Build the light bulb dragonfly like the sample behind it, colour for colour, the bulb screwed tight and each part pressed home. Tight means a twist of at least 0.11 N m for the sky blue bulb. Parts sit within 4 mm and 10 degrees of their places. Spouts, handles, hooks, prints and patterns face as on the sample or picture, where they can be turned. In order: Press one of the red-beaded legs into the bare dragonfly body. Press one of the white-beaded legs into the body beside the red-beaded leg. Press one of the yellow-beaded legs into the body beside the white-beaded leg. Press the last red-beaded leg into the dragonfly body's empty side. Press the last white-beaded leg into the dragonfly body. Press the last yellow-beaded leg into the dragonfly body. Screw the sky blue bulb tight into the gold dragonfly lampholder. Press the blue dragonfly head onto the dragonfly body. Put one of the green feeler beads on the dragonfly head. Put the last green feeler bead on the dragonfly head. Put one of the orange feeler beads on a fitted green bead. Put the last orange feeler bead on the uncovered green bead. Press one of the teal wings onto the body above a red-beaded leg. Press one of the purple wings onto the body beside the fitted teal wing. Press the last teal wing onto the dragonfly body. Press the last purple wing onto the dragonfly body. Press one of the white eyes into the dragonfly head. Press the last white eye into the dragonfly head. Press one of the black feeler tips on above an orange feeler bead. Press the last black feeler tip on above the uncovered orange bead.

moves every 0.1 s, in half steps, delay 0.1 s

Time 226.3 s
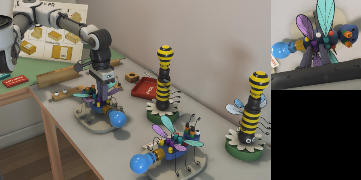C531 R470663504500600500444500583021e397596558

R501492502
R494476505500504500508
R480450514500508500500
R461434525500516500500
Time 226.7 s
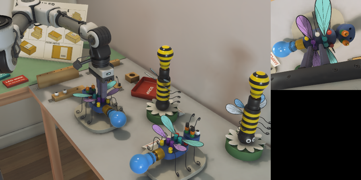C531 R469657506500600500446500584026e394593558

R435442541500526500500
R415460555500532500500e373492480
R403482563500536500500e355508468
R400504564500540500500e354524456
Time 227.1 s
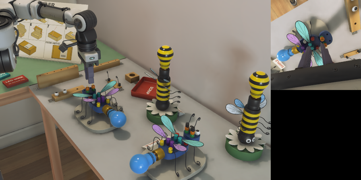C531 R453648516500600500466500594026e369592554

R400530564500542500500e359542444
R400552564500540500500e367550432
R400570564502540499500e377550421
R404582560503538501500
